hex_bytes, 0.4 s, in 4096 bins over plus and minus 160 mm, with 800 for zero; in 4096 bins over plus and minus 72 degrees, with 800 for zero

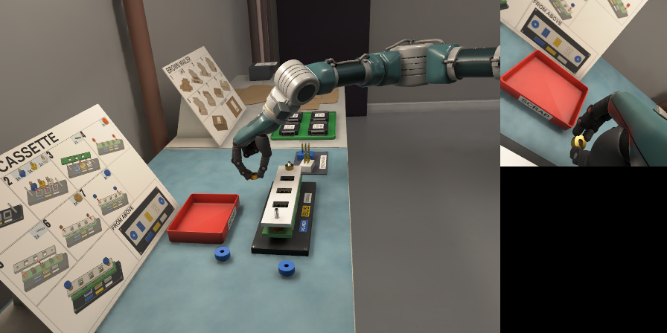R -27 386 810, 1 100 0, -98 1 20, 12, tips 15 33 124, 24 59 125, 6 60 125, -10 43 56, -22 42 51. Base. Camera 1325, -4 42 91, 100 9 0

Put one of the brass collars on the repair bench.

54A953A39800800800FFF800800800800800800800800800800800800800800800800800800
